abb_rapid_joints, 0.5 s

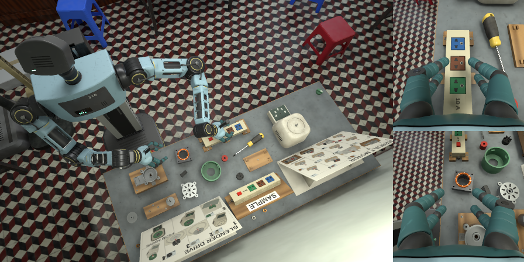R joints 37 -10 -45 94 45 -88 63, 401 196 945, 0 67 -75, 100 0 0, 49, tips 19 -33 131, 19 32 131, -19 32 131, -19 -32 131. L joints 10 75 -23 105 -147 97 22, 402 561 863, 0 66 -75, 100 0 0, 32, tips 19 24 131, 19 -24 131, -19 -40 133, -19 40 133. Torso joints 672. Base. Camera 737 247 2043, -32 13 -94, 41 91 -1
T_ROB_R: MoveAbsJ [36.7,-10.1,-45.4,93.9,44.8,-88.2,63.1], vmax, fine, tool0;
T_ROB_R: g_MoveTo 48.5;
T_ROB_R: Set_thumb [18.6,-32.6,131.2];
T_ROB_R: Set_index [18.6,32.1,130.8];
T_ROB_R: Set_middle [-18.6,32.1,131.1];
T_ROB_R: Set_ring [-18.6,-32.5,131.1];
T_ROB_L: MoveAbsJ [9.8,74.6,-23.2,105.5,-146.7,97.4,21.5], vmax, fine, tool0;
T_ROB_L: g_MoveTo 32.4;
T_ROB_L: Set_thumb [18.6,24.5,131.2];
T_ROB_L: Set_index [18.6,-24.1,131.1];
T_ROB_L: Set_middle [-18.6,-39.8,133.1];
T_ROB_L: Set_ring [-18.6,40.1,133.1];
Set_torso [671.6];
Set_base [0.0,0.0,0.0];

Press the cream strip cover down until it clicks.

T_ROB_R: MoveAbsJ [36.6,-10.0,-45.4,94.1,44.8,-88.2,63.1], vmax, fine, tool0;
T_ROB_R: g_MoveTo 49.0;
T_ROB_R: Set_thumb [18.6,-32.8,131.2];
T_ROB_R: Set_index [18.6,32.5,130.9];
T_ROB_R: Set_middle [-18.6,31.9,131.1];
T_ROB_R: Set_ring [-18.6,-32.3,131.2];
T_ROB_L: MoveAbsJ [9.8,75.1,-23.0,106.2,-146.5,97.9,21.7], vmax, fine, tool0;
T_ROB_L: g_MoveTo 32.5;
T_ROB_L: Set_thumb [18.6,24.7,131.3];
T_ROB_L: Set_index [18.6,-24.1,130.9];
T_ROB_L: Set_middle [-18.6,-25.1,131.2];
T_ROB_L: Set_ring [-18.6,25.5,131.1];
